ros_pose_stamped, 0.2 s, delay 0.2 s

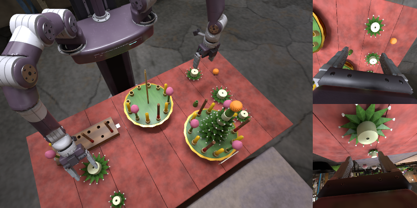R 546 -387 883, 67 6 -74, -9 100 0, 76. L 373 363 1005, 0 0 -100, 0 100 0, 94. Base. Camera 766 -149 1662, -40 23 -89, 50 86 0
right_pose: {position: {x: 0.5458, y: -0.3865, z: 0.8827}, orientation: {x: -0.040, y: 0.931, z: 0.016, w: 0.362}}
right_gripper: {position: 0.0762}
left_pose: {position: {x: 0.3731, y: 0.3633, z: 1.0051}, orientation: {x: 0.000, y: -1.000, z: 0.000, w: 0.001}}
left_gripper: {position: 0.0940}
base: {forward: 0.0000, left: 0.0000, turn_left: 0.000}

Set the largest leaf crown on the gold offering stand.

right_pose: {position: {x: 0.5378, y: -0.3782, z: 0.8554}, orientation: {x: -0.069, y: 0.913, z: 0.030, w: 0.400}}
left_pose: {position: {x: 0.3732, y: 0.3633, z: 1.0050}, orientation: {x: 0.000, y: -1.000, z: 0.000, w: 0.001}}
base: {forward: 0.0001, left: 0.0001, turn_left: 0.000}
